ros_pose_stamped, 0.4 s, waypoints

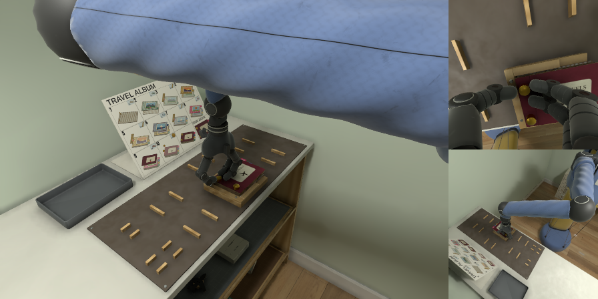R 592 -702 43, 0 0 -100, -58 -82 0, 19, tips 0 -22 158, 15 20 160, -15 20 160. Base. Camera 358 16 633, 24 -81 -53, -96 -29 0
pose: {position: {x: 0.5918, y: -0.7023, z: 0.0435}, orientation: {x: 0.953, y: -0.303, z: 0.001, w: 0.001}}
gripper: {position: 0.0190}
thumb: {thumb_x: 0.0000, thumb_y: -0.0217, thumb_z: 0.1585}
index: {index_x: 0.0152, index_y: 0.0200, index_z: 0.1602}
middle: {middle_x: -0.0152, middle_y: 0.0197, middle_z: 0.1598}
base: {forward: 0.0000, left: 0.0000, turn_left: 0.000}

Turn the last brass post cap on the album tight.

pose: {position: {x: 0.5900, y: -0.7048, z: 0.0434}, orientation: {x: 0.996, y: 0.093, z: 0.001, w: 0.000}}
thumb: {thumb_x: 0.0000, thumb_y: -0.0216, thumb_z: 0.1583}
index: {index_x: 0.0152, index_y: 0.0199, index_z: 0.1602}
middle: {middle_x: -0.0152, middle_y: 0.0196, middle_z: 0.1598}
